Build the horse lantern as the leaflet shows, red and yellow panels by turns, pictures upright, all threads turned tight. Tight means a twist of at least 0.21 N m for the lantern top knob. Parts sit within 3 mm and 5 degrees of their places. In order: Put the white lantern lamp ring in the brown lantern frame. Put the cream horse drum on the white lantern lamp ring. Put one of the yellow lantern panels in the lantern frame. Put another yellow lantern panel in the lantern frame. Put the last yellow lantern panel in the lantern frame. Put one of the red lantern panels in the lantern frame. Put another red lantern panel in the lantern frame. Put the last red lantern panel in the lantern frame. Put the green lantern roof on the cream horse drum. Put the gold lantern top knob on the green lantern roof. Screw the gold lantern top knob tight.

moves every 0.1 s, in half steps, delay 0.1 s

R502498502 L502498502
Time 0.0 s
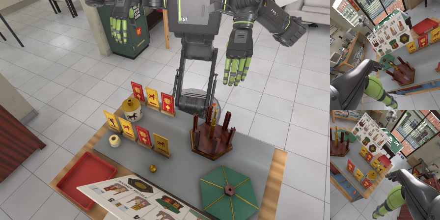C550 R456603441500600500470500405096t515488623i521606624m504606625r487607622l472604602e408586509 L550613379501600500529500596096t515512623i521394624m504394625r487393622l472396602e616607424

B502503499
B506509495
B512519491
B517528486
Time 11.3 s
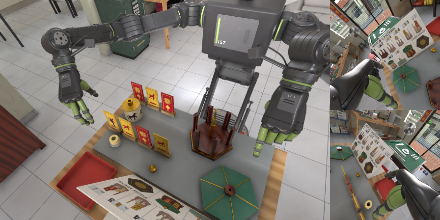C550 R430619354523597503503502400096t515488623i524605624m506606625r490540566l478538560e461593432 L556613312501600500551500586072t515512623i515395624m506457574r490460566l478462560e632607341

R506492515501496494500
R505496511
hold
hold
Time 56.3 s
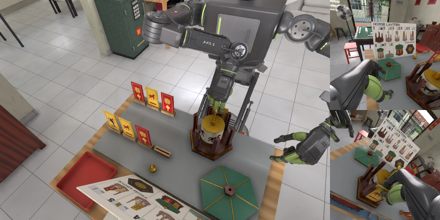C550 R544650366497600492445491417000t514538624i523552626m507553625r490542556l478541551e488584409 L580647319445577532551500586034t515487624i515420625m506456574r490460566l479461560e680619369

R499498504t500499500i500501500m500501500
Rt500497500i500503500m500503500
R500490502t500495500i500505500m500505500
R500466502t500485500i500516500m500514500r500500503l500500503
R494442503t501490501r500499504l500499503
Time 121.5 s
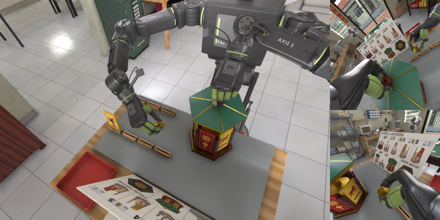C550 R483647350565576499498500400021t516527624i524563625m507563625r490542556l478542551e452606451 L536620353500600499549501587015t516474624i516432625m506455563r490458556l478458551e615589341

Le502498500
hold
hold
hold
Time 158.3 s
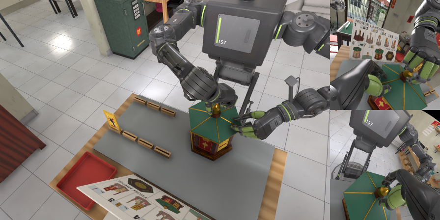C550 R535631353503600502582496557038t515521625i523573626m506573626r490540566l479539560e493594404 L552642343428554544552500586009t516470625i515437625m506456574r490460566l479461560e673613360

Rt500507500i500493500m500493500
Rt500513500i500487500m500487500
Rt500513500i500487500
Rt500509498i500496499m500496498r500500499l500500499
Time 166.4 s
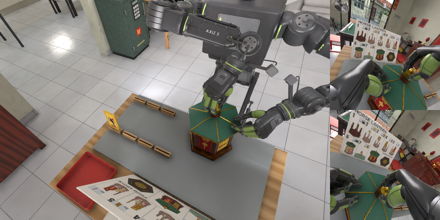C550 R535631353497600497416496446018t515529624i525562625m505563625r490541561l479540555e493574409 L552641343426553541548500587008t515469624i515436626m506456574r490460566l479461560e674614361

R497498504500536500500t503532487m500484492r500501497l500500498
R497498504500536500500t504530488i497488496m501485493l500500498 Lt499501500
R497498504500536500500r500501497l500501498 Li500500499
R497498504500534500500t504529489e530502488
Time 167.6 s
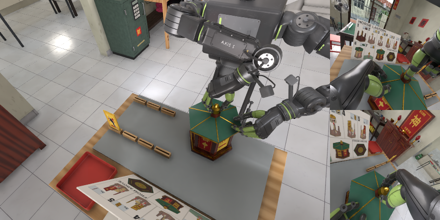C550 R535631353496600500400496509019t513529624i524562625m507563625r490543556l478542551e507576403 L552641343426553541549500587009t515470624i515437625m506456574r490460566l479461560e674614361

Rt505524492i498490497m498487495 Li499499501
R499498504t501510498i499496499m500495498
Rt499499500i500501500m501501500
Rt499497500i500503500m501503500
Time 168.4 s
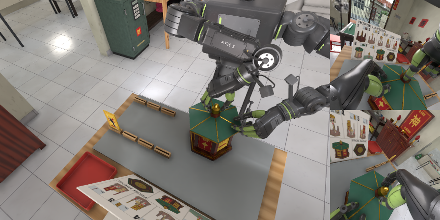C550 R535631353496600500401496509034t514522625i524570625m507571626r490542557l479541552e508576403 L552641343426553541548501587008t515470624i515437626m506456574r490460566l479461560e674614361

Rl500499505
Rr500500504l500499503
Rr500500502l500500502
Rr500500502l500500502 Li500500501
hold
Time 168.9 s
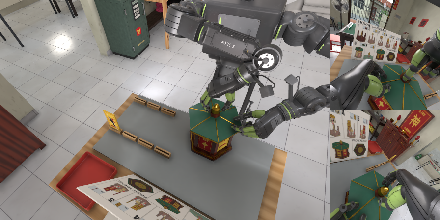C550 R535631353496600500401496509038t515521625i524573625m507573625r490541564l479539558e508576403 L553641343426553541549500587008t515470624i515436625m506456574r490460566l479461560e674614361

Rr500499502
Rm499500500
R497498504500498500500
R497496504500474500500
R498496502498446500500 Li499500499
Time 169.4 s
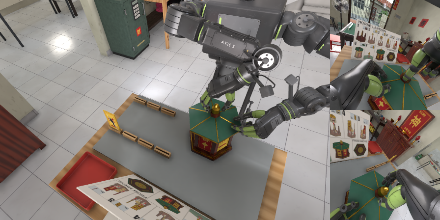C550 R535631353496600500400496506038t515521625i524573625m506573625r490540566l478539559e507576403 L553641343426553541548500587008t515470624i515437626m506456574r490460566l479461560e674614361

R498496502498428500500e456476525 L499500506498498498500
R497498504500424500500 L499500508498494498500t498500500
R499496504500430500500e447500523 L499500508
R500496502500440500500
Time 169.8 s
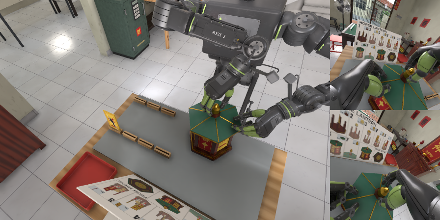C550 R535631353496600498411496455038t515521625i524573625m506573625r490540566l478539559e498572408 L553641343425554539546501589008t515469624i515437625m506456574r490460566l479461560e674614361

R500498502500462500500
hold
L499502504
hold
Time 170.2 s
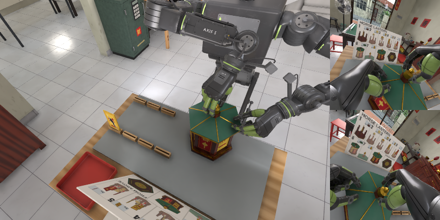C550 R535631353496600497423495436038t515521625i524573625m506573625r490540566l478539559e491573411 L553641344425554539546501589007t515469624i515437625m506456574r490460566l479461560e674614361

Rt500504500i500497500m500496500 Lt498502500
Rt500513500i500488500m500488500 Li500500501
Rm500488500
Rt500503500i500497500m500498500
Rt501511496i499499498m500498497r500501498l500500499
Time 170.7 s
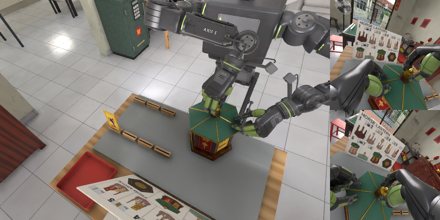C550 R535631353497600497423496436022t515527625i524564626m506564626r490540566l478539559e491573411 L553641343425554539546501589008t515470624i515437625m506456574r490460566l479461560e674614361

Rt503524491i498493497m500491495r500500497l501500497
Rt504533486i498487495m500486493
R496498501498512500500t504532486i498486495r500500497l501501497 Li499499500
R496498501498526500500t504533486i498484495m499483493r500500497l501501498 Lt498501501
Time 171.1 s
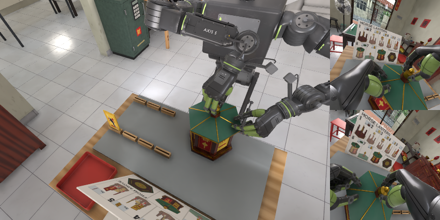C550 R535631353497600497423496436019t515530624i523564624m506564624r490540564l479539557e491574410 L553641344425554538546501589008t515470624i516437626m506456574r490460566l479461560e674614361

R496496501500534500500l500500498
R496496501500536500500r500500497l500500498
R496498503500536500500t505534485l500500498
R495498505500536500500 L497502504500500500500
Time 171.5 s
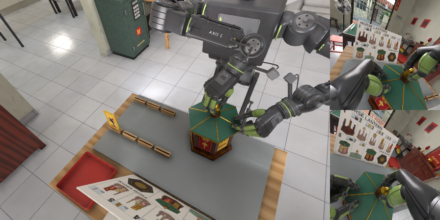C550 R535631353497600498411496454018t513530624i524562624m506564624r491540561l479540554e496574408 L553641343425554539546501589008t515470625i515437626m506456574r490460566l479461560e674614361

R495496505500536500500t506533486i498487495m499484493r499501498l500501498
R497498504500536500500e530502488 Lt498502500
R497498504500536500500 L497502506
R497496504500536500500t507531487i497488496m500485494r500501498l500501499 Lt498502499
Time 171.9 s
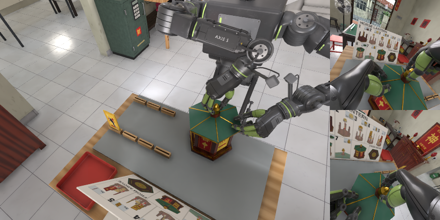C550 R535631353497600498402496479018t512530624i525562624m505564624r490541558l479541552e501576405 L553641343425553539546501589008t515470625i515437626m506456574r490460566l479461560e674614361

R495496505500536500500
R495496505500534500500e527500491
R497496506500524500500t509530488m500486494r500502499
Lt499500500
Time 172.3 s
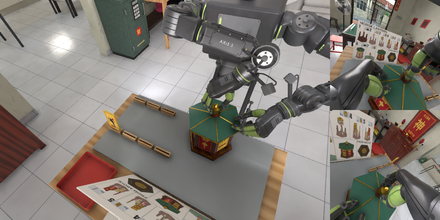C550 R535631353497600499400497504017t511530624i525562624m505564625r490541556l478542551e506577403 L553641343425553538546501589009t515471624i515437626m506456574r490460566l479461560e674614361

hold
R497496506500502500500t511529489 Li500499499
Rt509525491i497490497m500488495
Rt504511497i499496499m500495498 Lt499500501
Rt500499500i500501500m500501500 Lt499500501i499500500
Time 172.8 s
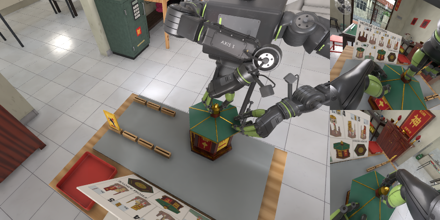C550 R535631353496600499400496509018t511530624i525562625m505564625r490543556l478542551e507576403 L553642343425554539546501589009t515470624i515436625m506456574r490460566l479461560e674614361

Rt500497500i500503500m500503500
Rt500496500i500504500m500505500
Rt502491500i500509500m500509500r500498504l500499501 Li500501501
Rt504491500i499508500m501506500l501498505
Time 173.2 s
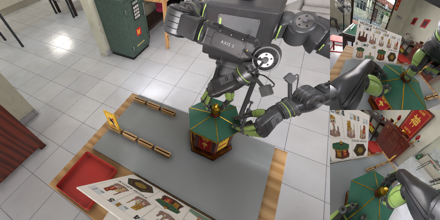C550 R535631353496600499401496509026t511526624i525566625m505568625r490543556l478542551e507576403 L553641344425554539546501589009t515470625i515436625m506456574r490460566l479461560e674614361

Rt504495500i499505500r500498507l500499504
Rt502500500l500499503
Rr500500504l500500502
Rr500500502
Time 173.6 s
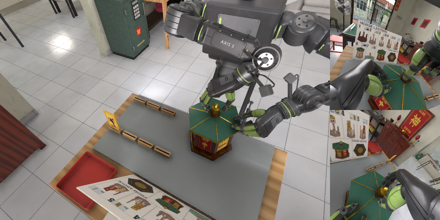C550 R535631353496600499401496509038t515520624i524573625m506573625r490540563l478540556e507576403 L553641343425554538546501589009t515470625i515437626m506456574r490460566l479461560e674614361

Rr500500502l500500502
Rr500500502 Lt498499499
R498498502500498500500l500500502
R498498502500474500500
R497496504500446500500e470480516 Li499500499
R497496504500428500500 L497502508500498498500
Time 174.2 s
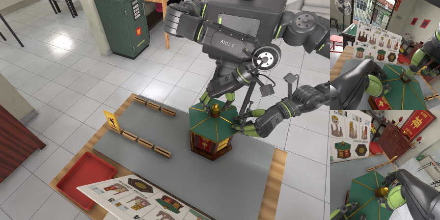C550 R535631353496600499400496502037t515521624i524573625m506573625r490541566l478540559e506576403 L553641343425553538546501589008t515470624i516437626m506456574r490460566l479461560e674614361

R497496504500424500500 L499502510500494498500
R498498502500430500500l501499501 L501502510500492500500i499500500
R500498502498440500500 L501502510500492500500
R499498504498462500500
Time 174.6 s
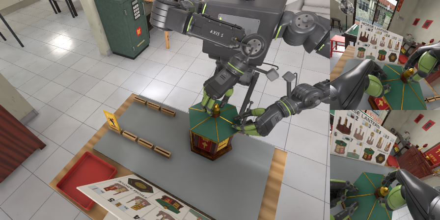C550 R535631353496600498413496450037t515521624i524573625m506573625r490541566l478539559e495573409 L553641344424554536543501590008t515469624i515436625m506456574r490460566l479461560e675614362

hold
R500498502500498500500 Lt499502501
hold
Rt500503500i500498500m500497500 L497502506i500502500
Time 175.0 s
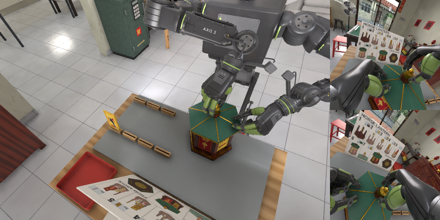C550 R535631353497600497423495436037t515521624i524573625m506573625r490541566l479539560e491573411 L553641344423554534541501591008t514468624i515435625m506456574r490460566l479461560e675615362

Rt500511500i500489500m500489500
Rm500489500
Rt500510500i500490500m500493500 Lt500503500
Rt500497500m501500500 Li500502499
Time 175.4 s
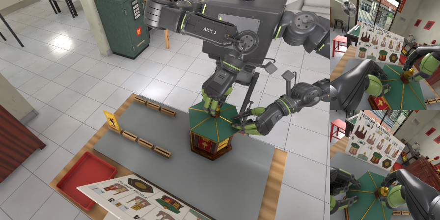C550 R535631353497600497423495436023t515526624i524565625m506565625r490541566l479539560e491573411 L553641344423554534541501591007t515469624i515436626m506456574r490460566l479461560e675615362

Rt501511497i499496499m500495498r500500499l500500499
Rt503525491i498491496m499488494r500500497l500500498
Rt503531489i497489496m499486494l501500497
Rt503526491i498490496m499489495r500500497 Li499503500
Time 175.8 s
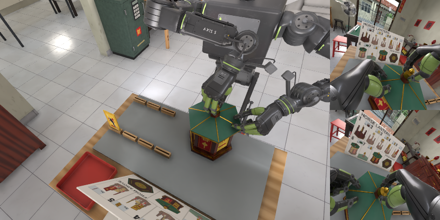C550 R535631353497600497423496436020t515527624i524562625m506563625r490541565l479539559e491573411 L553641344423554534541501591010t515471624i515436625m506456574r490460566l479461560e675615362

R497496504500512500500t503528490i498488496m500488495r500500497l501501497
R497498504500526498500t504529489i498487495m500487494 Lt500499501
R497498504500534500500t505533487i497485495m500485494r500500497l500500498 Lt500499500i500503499
R497498504500536500500t506535485i497484494m499483493r500500497l500500498
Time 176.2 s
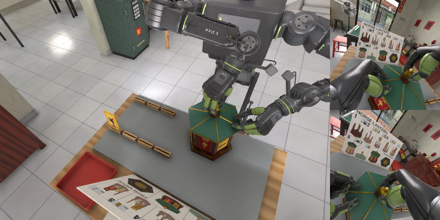C550 R535631353497600497418496443019t513529624i524562625m506563625r490541561l479540555e493573410 L553641344423554534541501591010t515471625i515436626m506456574r490460566l479461560e675615362

R497498504500534500500l500500498 Lt500499499
R497496504500534500500t509533487i497486495m498484493r500501497l500501498 Lt500499500
R497496506500536500500t511531488l500501498
R497496506500536500500t512529489i497488496m499485493
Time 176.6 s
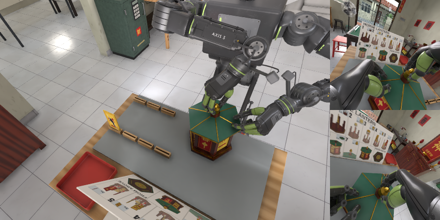C550 R535631353497600498406496466017t509529624i524561625m506563625r491541558l479540553e498574407 L553641344423554534541501591008t515470624i515437625m506456574r490460566l479461560e675615362

R497496506500536500500t512527490i497489496m500486494r499501499l500501499
R497496506500536500500t512526491m500487494
R497496506500536500500t512525491m500487494r499501499l500501499
R497496504500536500500t513525491i498489496r500501499e532500490
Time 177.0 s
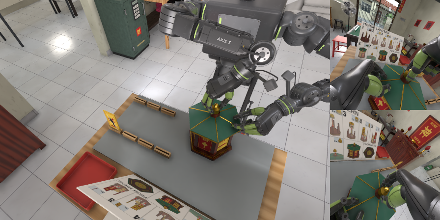C550 R535631353496600499400496491018t509529624i524561625m505563625r490542557l478541551e503576404 L553641344423554534541501591008t515469624i515437625m506456574r490460566l479461560e675615362

R499496504500526500500m500488494
Rt514525491 Lt499501500
Rt515524491
hold
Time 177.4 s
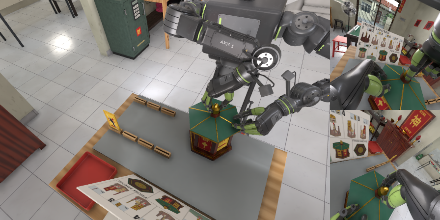C550 R535631353496600499400496509017t509530623i524562625m506562625r490543556l478542551e507577403 L553641344423554534541501591008t515469624i515437625m506456574r490460566l479461560e675615362

Rt513521493i497490496m500490495
Rt505509498i499495498m500496498
Rt499499500i500501500m500501500
Rt500497500i500502500m500503500
Rt500496500i500504500m500505500
Rt504492500i500509500m500510500r500500503l500499503
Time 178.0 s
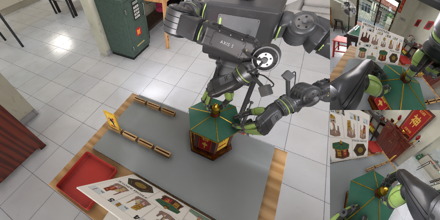C550 R535631353496600499400497509022t508527624i525564625m506564625r490543556l478542551e507577403 L553641344423554534541501591008t515470624i515437625m506456574r490460566l479461560e675615362

Rt506492500i499508500r500499504
Rt505496500m500505500r500498507l501498506 Lt500499500
Rt503500501l500499503
Rr500500504
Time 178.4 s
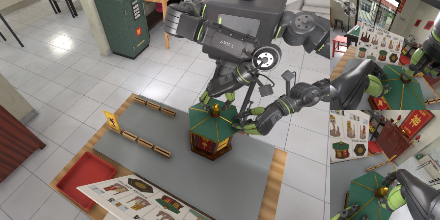C550 R535631353496600499400496509038t514519624i524572625m506573625r490541560l478540554e507576403 L553641344423554534541501591008t515470625i515437625m506456574r490460566l479461560e675615362

Rr500500502l500500502 Li500501500
Rr500500502 Li499501500
hold
R498498502500498500500r500500502l500500502
R498498502500476500500
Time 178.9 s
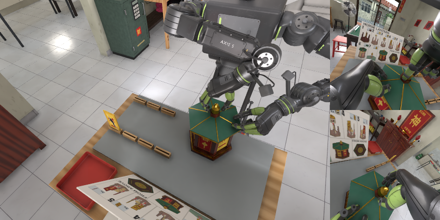C550 R535631353496600499400496509037t515521625i524573625m506573625r490541565l478540558e507576403 L553641344423554534541501591008t515469625i515437625m506456574r490460566l479461560e675615362

R497496504500446500500l501500501e472480516
R497496504500428500500 L496500501500508498500
R497496504500422500500 L492496497500516498500
R499498504500430500500 L491494493502518500500i499500500
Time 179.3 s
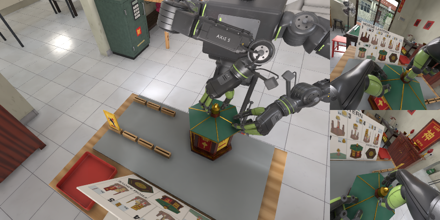C550 R535631353496600499403496475037t515521625i524573625m506573625r490541566l479540559e501573406 L553641344424554536543501590008t515469625i515437625m506456574r490460566l479461560e675615362

R500498502498440500500e456492525 L491494493500514500500
R500498502498462500500 L495496495500508500500i500499500
R499496504500486500500 L500502500
R501498504
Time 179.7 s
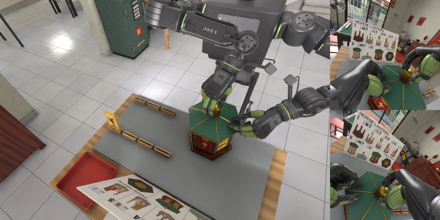C550 R535631353497600497423495437037t515521625i524573625m506573625r490541566l479540559e491572411 L551641343428554544552500585008t515469625i515437625m506456574r490460566l479461560e673613360

L503502504500496500500
L501502508500494500500t499501500
L501502510498492500500
hold
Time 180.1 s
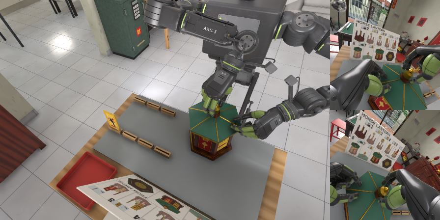C550 R535631353497600497423496436037t515521625i524573625m506573625r490541566l479540559e491572411 L552641343427553542550500587007t516469624i516437625m506456574r490460566l479461560e673613360

L499502506500498500500t498502500
hold
L499500506i499500500
Rt500504500i500497500m500497500
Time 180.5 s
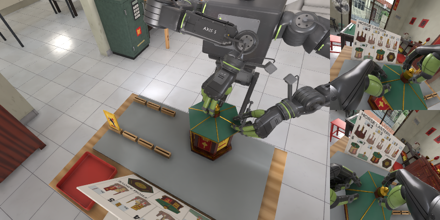C550 R535631353497600497423496436037t515521625i524573625m506573625r490541566l479540559e491572411 L552641343425553540548501588008t516469624i515436625m506456574r490460566l479461560e674614361

Rt500513500i500489500m500489500
Ri500489500m500489500 Lt498502501
Rt500503499i500494500m500495500 Li500501500
Rt501510496i499500499m500500498r500500498l500500499 L497502504t498501500
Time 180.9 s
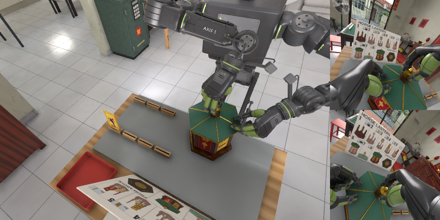C550 R535631353497600497423496436022t514528625i524564626m506565626r490541566l479540559e491572411 L552641344426553540548501588009t515470625i515436626m506456574r490460566l479461560e674614361

Rt503523491i498494497m500494496r500500497l500500497 Li500502500e500494498
Rt504534485i498488494m499488493
R496496501498512500500t504532486i498487495r500500497l501500498 Li500502499
R496496501498526500500t504533486i498485495m500486494r500500497l501501498
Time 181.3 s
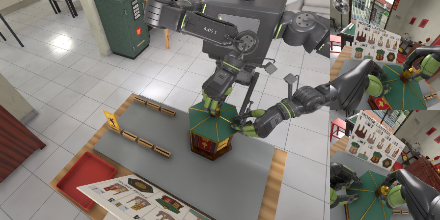C550 R535631353497600497423496437019t515531623i523564624m505564623r490541564l479540556e491572411 L552641343425553540548501588009t515470624i515436626m506456574r490460566l479461560e674613361

R496494501500534500500m500487495l501501498
R496494501500536500500m500486495r500500497l500500498
R496496503500536500500t507532486l500500498
R495494505500538500500t509532486r500500497l500500498 Li499499500
